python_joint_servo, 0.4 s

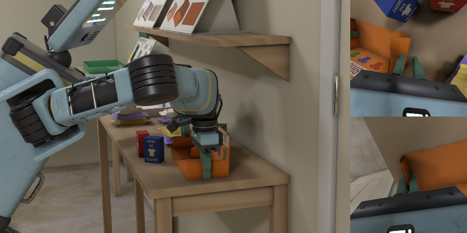R joints -30 139 60 108 104 -72 62, 512 -212 14, 1 0 -100, 4 100 0, 6. L joints 118 30 -75 99 95 -82 65, 524 43 49, -2 -38 -92, 5 92 -38, 22. Torso joints 271. Base. Camera 116 -1609 461, 22 96 -20, 97 -23 -3
right.servo_j([-0.519, 2.419, 1.050, 1.882, 1.813, -1.263, 1.077])
right.gripper.move(0.006)
left.servo_j([2.065, 0.516, -1.308, 1.730, 1.657, -1.426, 1.139])
left.gripper.move(0.022)
torso.move(0.271)
base.move(0.000, 0.000, 0.000)

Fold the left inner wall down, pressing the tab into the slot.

right.servo_j([-0.526, 2.421, 1.047, 1.882, 1.809, -1.254, 1.077])
left.servo_j([2.008, 0.526, -1.274, 1.737, 1.680, -1.304, 1.108])
